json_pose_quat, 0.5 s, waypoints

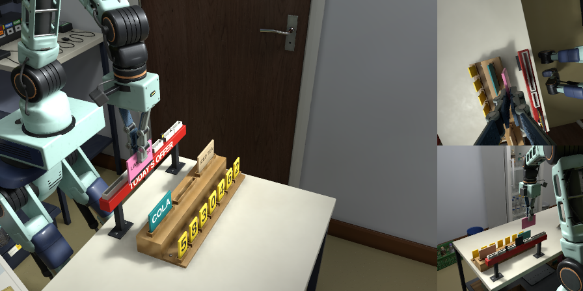R 452 -170 227, 0 0 -100, -100 0 0, 4. Camera 933 -853 783, -33 77 -55, 92 40 1
{"arm": {"position": [0.452, -0.170, 0.227], "rotation": [0.002, -0.708, 0.706, 0.001], "gripper": 0.004}}

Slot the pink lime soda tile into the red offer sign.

{"arm": {"position": [0.399, -0.188, 0.206], "rotation": [-0.001, -0.708, 0.706, 0.000], "gripper": 0.000}}
